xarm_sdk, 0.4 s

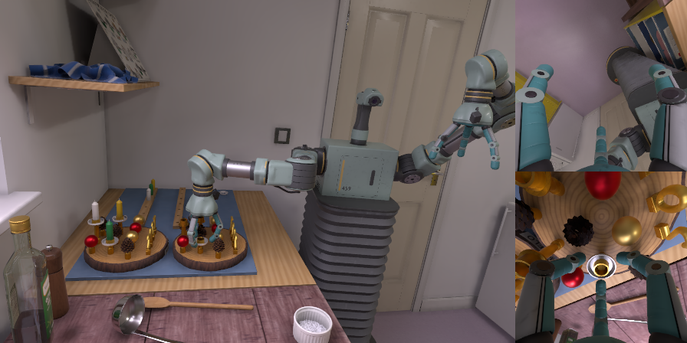R 396 -561 91, -1 -1 -100, 76 65 -2, 52, tips 0 -34 147, 30 17 147, -29 17 147. L 421 166 417, 0 0 -100, 0 -100 0, 142, tips 0 82 147, 71 -41 147, -71 -41 147. Base. Camera 1285 -412 568, -96 1 -27, -1 100 8
right.set_servo_cartesian([395.5, -560.8, 90.7, -179.0, 0.0, 130.6])
right.set_gripper_position(313)
right.move_thumb(0.0, -34.3, 146.7)
right.move_index(30.0, 16.7, 146.6)
right.move_middle(-29.5, 16.7, 147.3)
left.set_servo_cartesian([420.8, 165.6, 417.5, -180.0, 0.1, 0.0])
left.set_gripper_position(850)
left.move_thumb(0.0, 82.0, 146.6)
left.move_index(71.1, -41.1, 146.5)
left.move_middle(-71.1, -41.0, 146.5)
base.move(0.0, 0.0, 0.0)

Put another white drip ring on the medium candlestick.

right.set_servo_cartesian([346.0, -562.1, 143.4, -179.0, 0.0, 129.7])
right.set_gripper_position(334)
right.move_thumb(0.0, -35.6, 146.7)
right.move_index(31.2, 17.8, 146.6)
right.move_middle(-31.5, 17.9, 146.8)
